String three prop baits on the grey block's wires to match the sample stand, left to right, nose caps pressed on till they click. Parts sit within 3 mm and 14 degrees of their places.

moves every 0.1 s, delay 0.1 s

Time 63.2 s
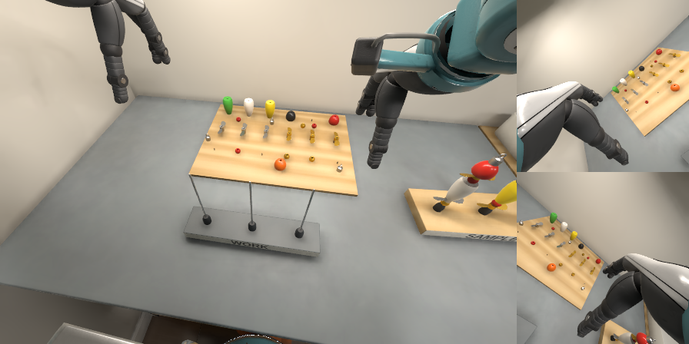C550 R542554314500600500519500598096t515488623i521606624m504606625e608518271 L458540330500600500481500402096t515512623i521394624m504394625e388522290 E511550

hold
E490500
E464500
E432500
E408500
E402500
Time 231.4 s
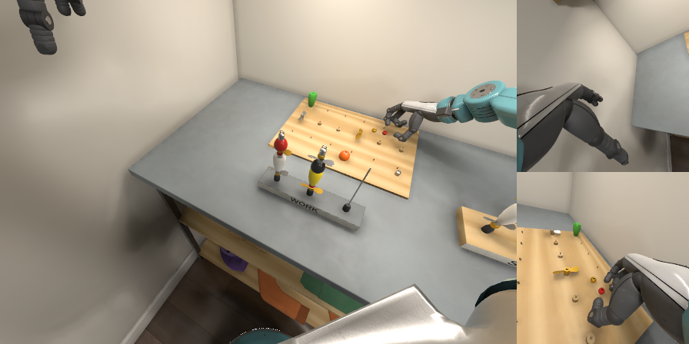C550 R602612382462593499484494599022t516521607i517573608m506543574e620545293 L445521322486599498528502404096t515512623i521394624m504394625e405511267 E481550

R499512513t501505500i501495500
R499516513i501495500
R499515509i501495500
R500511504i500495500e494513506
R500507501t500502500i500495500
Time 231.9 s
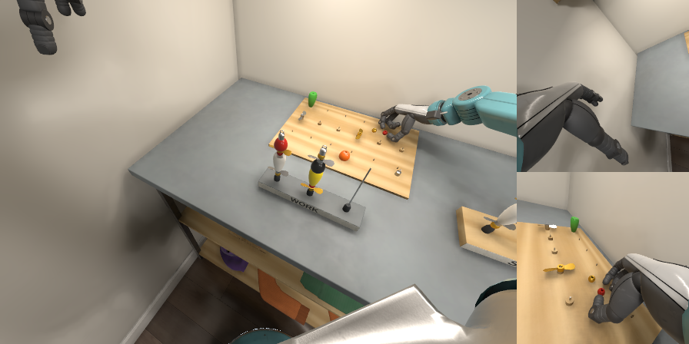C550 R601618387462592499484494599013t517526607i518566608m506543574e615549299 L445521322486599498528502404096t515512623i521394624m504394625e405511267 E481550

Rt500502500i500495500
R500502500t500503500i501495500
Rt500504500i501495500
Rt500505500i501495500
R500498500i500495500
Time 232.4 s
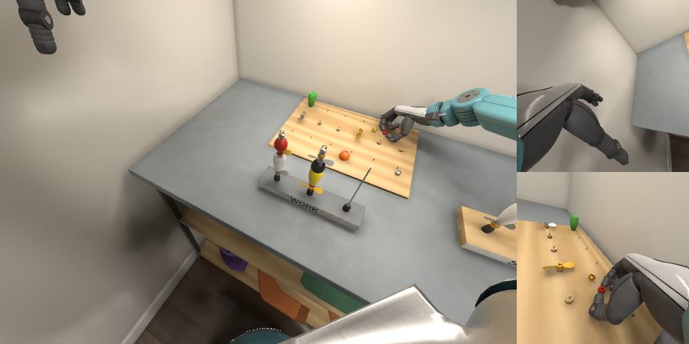C550 R601619387462593499484494599007t518529606i519559608m507543574e615551299 L445521322486599498528502404096t515512623i521394624m504394625e405511267 E481550

R499493500t499505500i500495500
R498485499t499500499i500499499
R497478495t500502498i501497497m500500499
R493473486500498500500t501504497i501495496m500500497
R487471478499496500500t501505498
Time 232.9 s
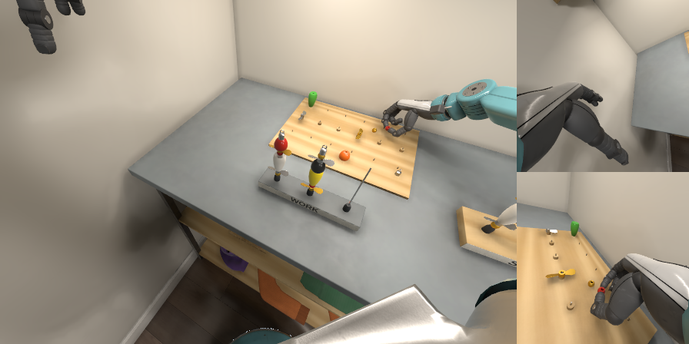C550 R600612386462593499484494598003t518532606i519556608m507544573e617548296 L445521322486599498528502404096t515512623i521394624m504394625e405511267 E481550

R480472469499492500500t500505498i501494497m500500497
R476474463500488500500m500500497
R475476460500486501500m500500497
R475477459500486501500m500500497
R474476459499486501500
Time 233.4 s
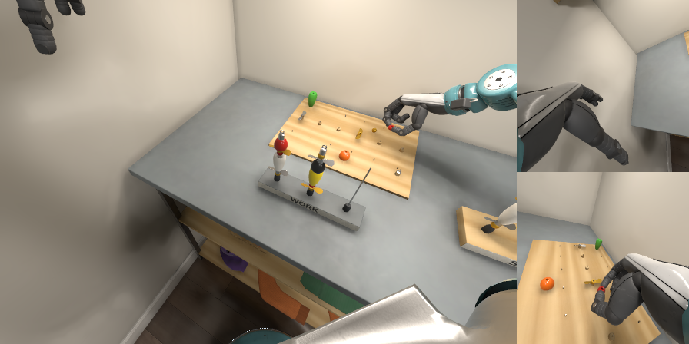C550 R590598368463593493467494594002t518533606i518557608m507544568e627541282 L445521322486599498528502404096t515512623i521394624m504394625e405511267 E481550

R474476459499486500500m500500497
R474476459499486500500
R474477459500486501500m500500497
R474477460500486501500
R474477460499486501500e504501484
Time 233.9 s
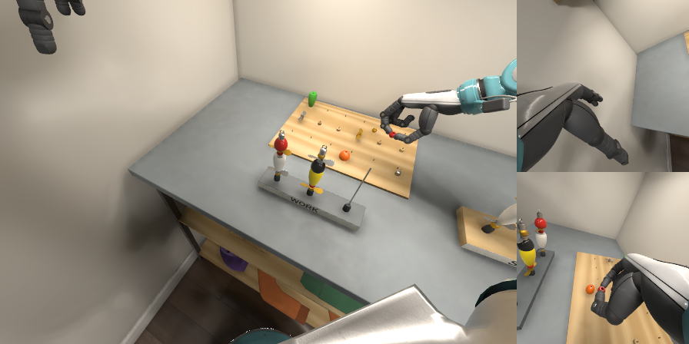C550 R576586346466593484445494583002t518533606i518557608m507544564e632537269 L445521322486599498528502404096t515512623i521394624m504394625e405511267 E481550

R474476459499485500500m500501499
R474477459499486500500
R474478460499487501500
R474481462499489501500
R475489469499492501500
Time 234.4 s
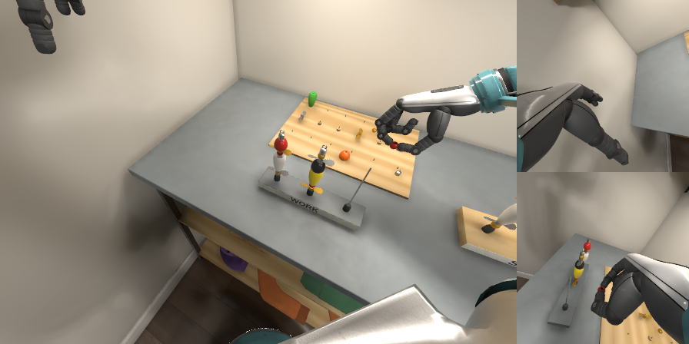C550 R563574324471593476427495568002t518533606i518557608m507545563e633537261 L445521322486599498528502404096t515512623i521394624m504394625e405511267 E481550

R479498479
R485505491
R492508500
R496507503
R498504503
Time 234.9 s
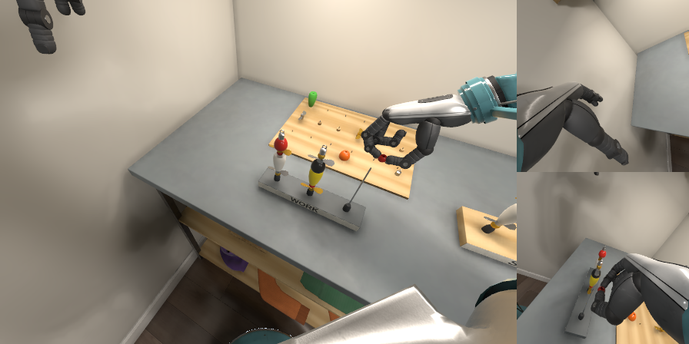C550 R555574317472592474424495564002t518533606i518557608m507545563e634536260 L445521322486599498528502404096t515512623i521394624m504394625e405511267 E481550

R499502501
hold
hold
R496500497
R493500495
R492501495
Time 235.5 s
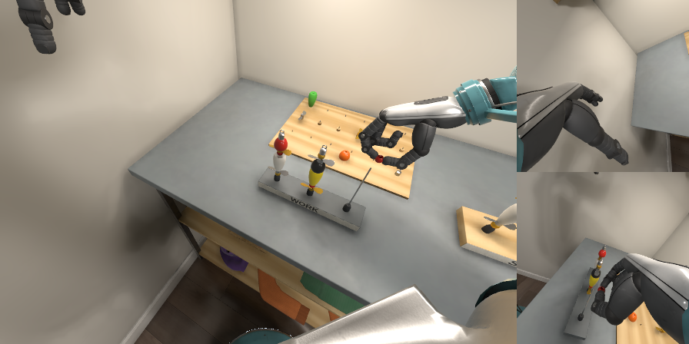C550 R554575317472592474424495564002t518533606i518557608m507545563e633536261 L445521322486599498528502404096t515512623i521394624m504394625e405511267 E481550

R493503496
R496504497
R499504499
R500505500
R500507500
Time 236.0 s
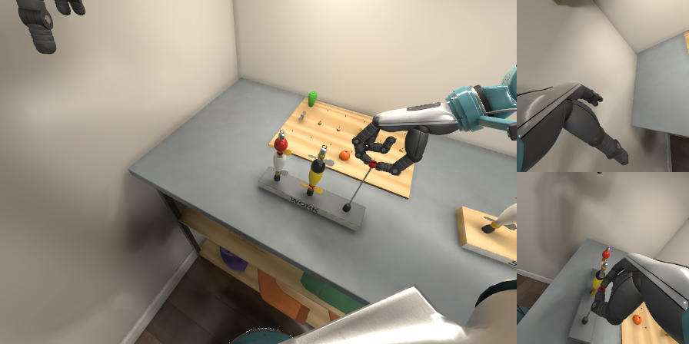C550 R551576315472592474424495564002t518533606i518557608m507545563e633536261 L445521322486599498528502404096t515512623i521394624m504394625e405511267 E481550

R500511500
R500515500
R500523500
R500531500
R500541500
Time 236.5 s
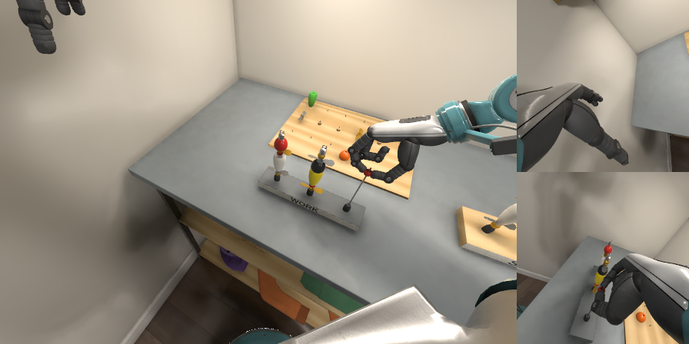C550 R551584315472592474424495564002t518533606i518557608m507545563e633536262 L445521322486599498528502404096t515512623i521394624m504394625e405511267 E481550

R500546500
R500544500
R500537500
R501526500
R500516500
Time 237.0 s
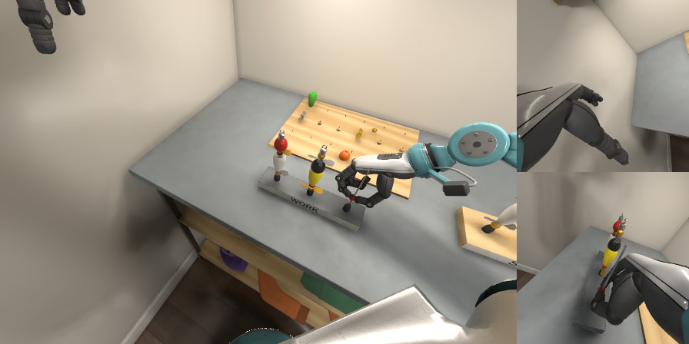C550 R551605315472592474424495564002t518533606i518557608m507545563e632537267 L445521322486599498528502404096t515512623i521394624m504394625e405511267 E481550

R500507500
hold
hold
R500500500t500502499i501495498
R500501500t500501499i500498499
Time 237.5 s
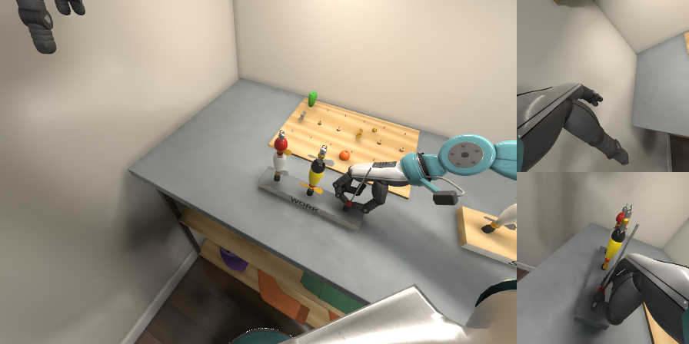C550 R551609315472592474424495564002t518533606i518557608m507545563e632538269 L445521322486599498528502404096t515512623i521394624m504394625e405511267 E481550

Rt500499500i500501500
Rt500498500
Rt500497501i500502500
R500499500t500497501i500502500
R500494500t500495500i499507499m500500502
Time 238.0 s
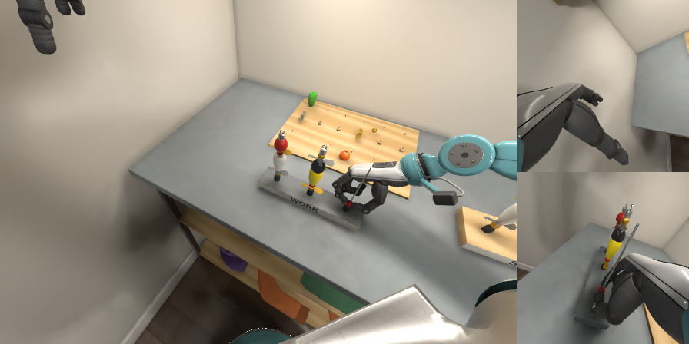C550 R551609315472592474424495564005t518531607i518559608m507545563e632538269 L445521322486599498528502404096t515512623i521394624m504394625e405511267 E481550

R500486500t499494499i499509499m500499506e503501492
R500476500t499497500m500500506
R500467500t499499500m500500506
R500458500m500500505
R500451500m500499504
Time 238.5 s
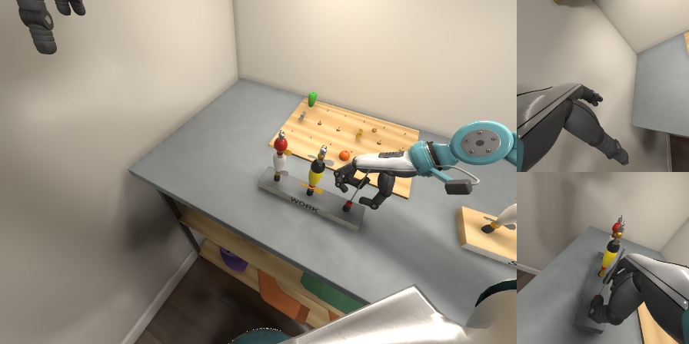C550 R551600315472592474424495564015t517526607i517568607m507544569e633538265 L445521322486599498528502404096t515512623i521394624m504394625e405511267 E481550

R500448500
R500448500m499500502
R499453500
R499460500
R500471500
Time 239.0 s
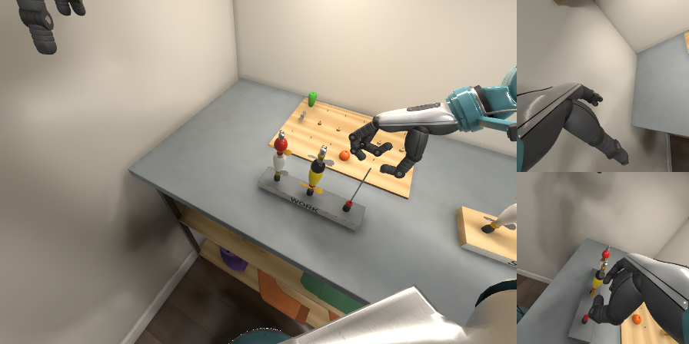C550 R551574315472593475424495564015t517526607i517568607m506543574e633536261 L445521322486599498528502404096t515512623i521394624m504394625e405511267 E481550

R500480500
R500490500500500500500
R500497501
hold
R500500500
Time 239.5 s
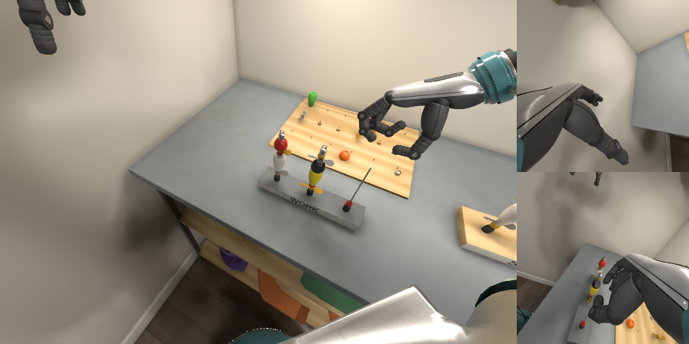C550 R551565315472593475424495564015t517526607i517569607m506544574e633536263 L445521322486599498528502404096t515512623i521394624m504394625e405511267 E481550

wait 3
Rt501498504i499503506
Rt501488513i498515515
Rt500475517i498528516
Rt498468511i499531508
Rt499476504
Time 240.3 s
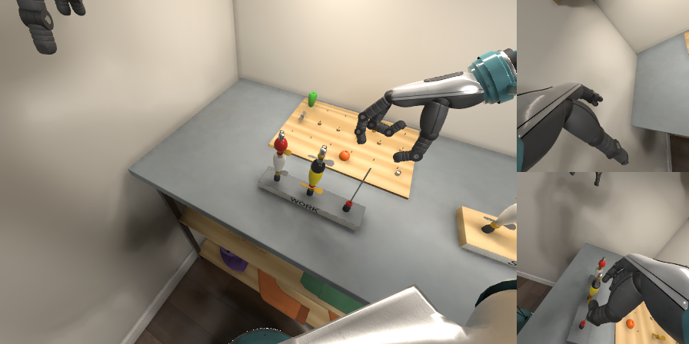C550 R551565315472593474424495564036t518513620i515585623m506544574e633536263 L445521322486599498528502404096t515512623i521394624m504394625e405511267 E481550

Rt499487500
Rt499494499
hold
hold
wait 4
R499501509500501500500t499507502i500493502
